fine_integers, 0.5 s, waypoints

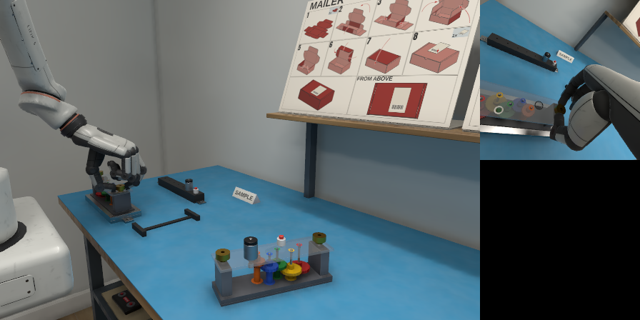R 393 276 73, 6 -2 -100, 94 -35 7, 7, tips 23 46 154, 26 84 156, 9 63 98, -14 59 87, -31 58 79. Base. Camera 93 -605 361, 61 76 -23, 78 -62 -1
39269,27557,7273,25363,17646,651,695,2282,4569,15430,2623,8450,15639,913,6338,9780,-1429,5908,8742,-3108,5773,7899,0,0,0

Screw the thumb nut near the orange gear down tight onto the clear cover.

39271,27581,7258,25365,17633,650,1206,1372,4324,15404,3529,8726,15628,913,6338,9881,-1429,5908,8842,-3062,5778,7912,-4,-14,1
